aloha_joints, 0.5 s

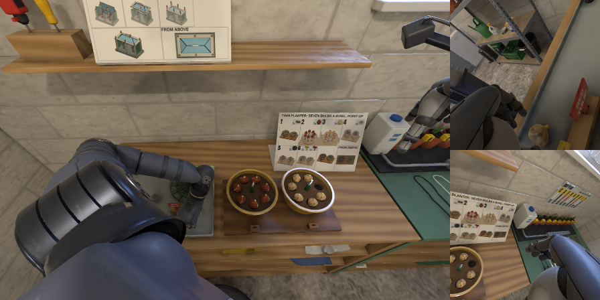R joints 98 20 -70 97 -116 102 -111, 553 -27 539, 0 0 -100, 100 0 0, 96, tips 15 -12 123, 21 106 124, 4 106 125, -13 107 122, -28 104 102. L joints 9 64 -52 106 -103 89 42, 216 351 63, 0 -1 -100, 99 14 0, 30, tips 15 -15 124, 15 -78 125, 6 -43 74, -10 -40 66, -21 -39 59. Torso joints 924. Base. Head 43 47. Camera 108 55 775, 49 46 -74, 68 -73 0
[0.159, 1.125, -0.904, 1.856, -1.805, 1.551, 0.731, 0.32, 0.015, -0.015, 0.124, 0.015, -0.078, 0.125, 0.006, -0.043, 0.074, -0.010, -0.040, 0.066, -0.021, -0.039, 0.059, 1.711, 0.353, -1.215, 1.697, -2.028, 1.776, -1.932, 1.00, 0.015, -0.012, 0.123, 0.021, 0.106, 0.124, 0.004, 0.106, 0.125, -0.013, 0.107, 0.122, -0.028, 0.104, 0.102, 0.924, 0.000, 0.000, 0.000, 0.753, 0.826]

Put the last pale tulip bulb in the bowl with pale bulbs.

[0.161, 1.077, -0.923, 1.781, -1.835, 1.537, 0.695, 0.24, 0.015, -0.020, 0.124, 0.015, -0.073, 0.125, 0.006, -0.043, 0.075, -0.010, -0.040, 0.066, -0.021, -0.039, 0.058, 1.711, 0.353, -1.215, 1.696, -2.028, 1.776, -1.932, 1.00, 0.015, -0.012, 0.123, 0.021, 0.106, 0.124, 0.004, 0.106, 0.125, -0.013, 0.107, 0.122, -0.028, 0.104, 0.102, 0.924, 0.000, 0.000, 0.000, 0.753, 0.826]
